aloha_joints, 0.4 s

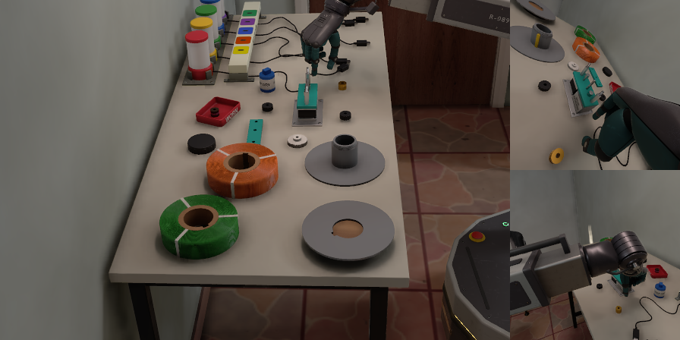R joints 18 100 75 30 -78 -55, 651 -86 70, 1 0 -100, 80 60 1, 17, tips 15 22 122, 15 73 123, 6 36 87, -9 32 78, -18 32 70. Torso joints 489. Base. Camera 756 1606 954, 4 -82 -57, -100 0 -6
[0.309, 1.752, 0.075, 0.531, -1.366, -0.963, 0.18, 0.015, 0.022, 0.122, 0.015, 0.073, 0.123, 0.006, 0.036, 0.087, -0.009, 0.032, 0.078, -0.018, 0.032, 0.070, 0.489, 0.000, 0.000, 0.000]

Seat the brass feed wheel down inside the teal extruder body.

[0.372, 1.731, 0.038, 0.562, -1.414, -1.068, 0.18, 0.015, 0.022, 0.122, 0.015, 0.073, 0.123, 0.006, 0.036, 0.086, -0.008, 0.031, 0.077, -0.018, 0.033, 0.070, 0.489, 0.000, 0.000, 0.000]
